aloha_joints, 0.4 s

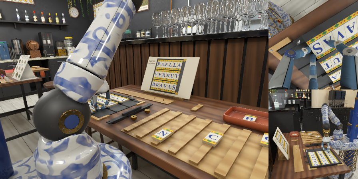R joints 6 36 64 115 -37 44 46, 350 327 10, 0 18 -98, 86 50 9, 42, tips 0 -16 146, 48 27 147, -14 7 147. Torso joints 390. Base. Camera -63 -344 291, 68 69 -25, 70 -71 -4
[0.103, 0.624, 1.112, 2.010, -0.648, 0.774, 0.811, 0.29, 0.000, -0.016, 0.146, 0.048, 0.027, 0.147, -0.014, 0.007, 0.147, 0.390, 0.000, 0.000, 0.000]

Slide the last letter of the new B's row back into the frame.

[0.124, 0.616, 1.122, 2.023, -0.642, 0.768, 0.800, 0.28, 0.000, -0.014, 0.147, 0.048, 0.027, 0.147, -0.010, 0.010, 0.146, 0.389, 0.000, 0.000, 0.000]
